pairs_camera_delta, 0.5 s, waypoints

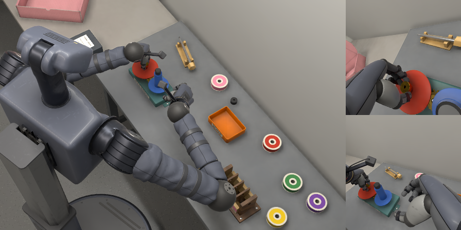R -8 -80 1880, -47 1 88, 70 -60 38, 21, tips 15 22 124, 15 72 125, 6 44 74, -10 40 66, -21 39 60. L -115 -210 2091, 1 54 84, -11 83 -54, 20, tips 15 -29 124, 25 -63 125, 6 -64 125, -10 -41 57, -21 -41 52. Base. Camera 1732, 0 -54 -84

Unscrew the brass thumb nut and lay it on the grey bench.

R: position x=-1 y=+0 z=-1 grip=-1 thumb thumb_x=+0 thumb_y=+0 thumb_z=+0 index index_x=+0 index_y=+0 index_z=+0 middle middle_x=+0 middle_y=+0 middle_z=+0 ring ring_x=+0 ring_y=+0 ring_z=+0 little little_x=+0 little_y=+0 little_z=-1 | L: position x=+0 y=-2 z=-3 rotation rx=+0.2 ry=-3.7 rz=-5.3 grip=-15 thumb thumb_x=+2 thumb_y=-15 thumb_z=-4 index index_x=-2 index_y=+7 index_z=-2 middle middle_x=+0 middle_y=+7 middle_z=-3 ring ring_x=+0 ring_y=-1 ring_z=-1 little little_x=+0 little_y=+0 little_z=+0 | base forward=+0 left=+0 turn_left=+0.0
